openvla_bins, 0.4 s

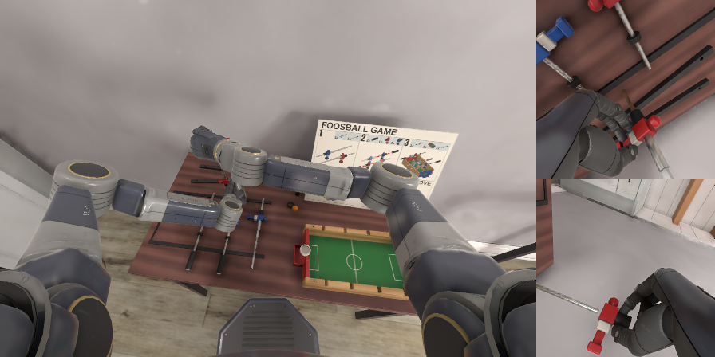R -164 -117 591, -6 -53 85, -100 5 -4, 6, tips 15 31 124, 16 60 125, 6 44 67, -9 40 60, -20 38 55. L -134 10 762, 0 -78 63, 7 -62 -78, 8, tips 15 -35 123, 24 -59 125, 6 -57 124, -10 -41 59, -20 -38 54. Base. Head 0 53. Camera 700, 0 -60 -80

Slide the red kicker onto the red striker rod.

129 132 134 129 129 131 0 128 128 128 128 128 128 128 128 128 128 128 128 128 128 128 128 128 128 128 128 128 0 128 128 128 128 128 128 128 128 128 128 128 128 128 128 128 128 128 128 128 128
